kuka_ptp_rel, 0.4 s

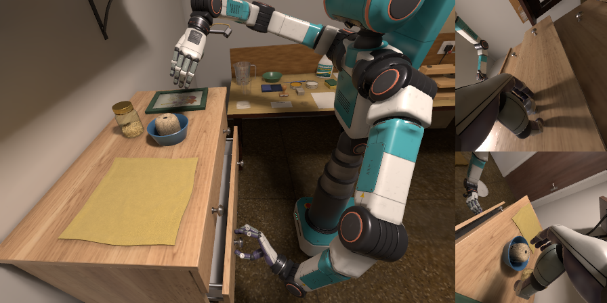R joints 114 24 -85 82 104 -60 -37, 608 53 552, 44 0 -90, 1 100 0, 82, tips 14 -1 122, 21 95 121, 4 96 123, -13 96 120, -28 95 102. L joints 36 53 -100 58 63 83 -61, 466 350 66, 100 -2 -4, 0 91 -42, 50, tips 16 -17 121, 21 -82 123, 4 -82 122, -12 -84 119, -28 -85 106. Torso joints 313. Camera 421 696 796, 10 -75 -65, -99 -6 -8

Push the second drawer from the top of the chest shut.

R: PTP_REL {A1 -0.03, A2 0.18, A3 -0.01, A4 0.30, A5 -0.07, A6 0.04, A7 0.15}
R: GRIP(82.0)
L: PTP_REL {A1 2.34, A2 -4.24, A3 1.42, A4 -7.54, A5 -0.96, A6 -1.80, A7 5.05}
L: GRIP(54.1)
